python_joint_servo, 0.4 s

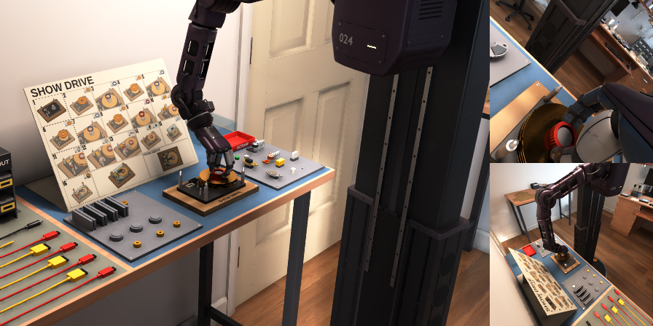R joints 15 78 -91 76 -26 45 19, 118 -403 58, -1 2 -100, -21 98 2, 29, tips 13 18 105, 20 59 105, 5 60 106, -8 34 48, -18 35 43. Torso joints 915. Base. Camera 1024 763 754, -59 -69 -41, -78 63 6
arm.servo_j([0.259, 1.364, -1.596, 1.329, -0.458, 0.780, 0.324])
arm.gripper.move(0.029)
arm.move_thumb(0.013, 0.018, 0.105)
arm.move_index(0.020, 0.059, 0.105)
arm.move_middle(0.005, 0.060, 0.106)
arm.move_ring(-0.008, 0.034, 0.048)
arm.move_little(-0.018, 0.035, 0.043)
torso.move(0.915)
base.move(0.000, 0.000, 0.000)

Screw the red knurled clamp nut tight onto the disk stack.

arm.servo_j([-0.196, 1.401, -1.365, 1.432, 0.732, 0.645, -0.026])
arm.gripper.move(0.014)
arm.move_thumb(0.014, 0.030, 0.102)
arm.move_index(0.019, 0.053, 0.104)
arm.move_middle(0.005, 0.054, 0.103)
arm.move_ring(-0.009, 0.036, 0.047)
